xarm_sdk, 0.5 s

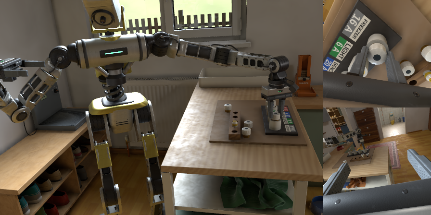R 314 -298 388, 37 93 -7, 93 -37 -1, 110. L 413 593 86, 0 0 -100, -5 -100 0, 34. Base. Camera 1417 -118 599, -91 21 -36, 26 96 -9
right.set_servo_cartesian([314.3, -298.4, 388.3, -172.7, -86.0, 61.2])
right.set_gripper_position(850)
left.set_servo_cartesian([412.9, 592.9, 86.4, 180.0, 0.1, -2.9])
left.set_gripper_position(261)
base.move(0.0, 0.0, 0.0)

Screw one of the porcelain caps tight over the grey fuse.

right.set_servo_cartesian([314.2, -298.5, 388.3, -172.9, -86.0, 61.5])
left.set_servo_cartesian([412.9, 592.7, 87.1, 180.0, 0.1, -71.3])
left.set_gripper_position(192)
